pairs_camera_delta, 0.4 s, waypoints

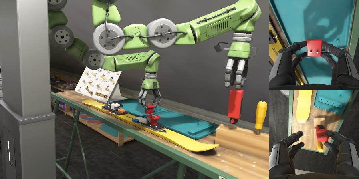R 364 -21 856, -6 98 20, 55 -13 82, 61, tips 18 -38 146, 18 39 146, -18 39 146, -18 -39 146. L 80 86 1283, -4 98 20, 87 -6 48, 38, tips 18 27 146, 18 -27 146, -18 -27 146, -18 27 147. Base. Camera 1249, 4 -98 -20

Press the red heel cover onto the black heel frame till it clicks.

R: position x=+0 y=+0 z=+0 grip=+1 thumb thumb_x=+0 thumb_y=-1 thumb_z=+0 index index_x=+0 index_y=+0 index_z=+0 middle middle_x=+0 middle_y=+0 middle_z=+0 ring ring_x=+0 ring_y=+0 ring_z=+0 | L: position x=+0 y=-5 z=-1 grip=-16 thumb thumb_x=+0 thumb_y=-36 thumb_z=-18 index index_x=+0 index_y=+49 index_z=-29 middle middle_x=+0 middle_y=+49 middle_z=-28 ring ring_x=+0 ring_y=-50 ring_z=-28 | base forward=+0 left=+0 turn_left=+0.0
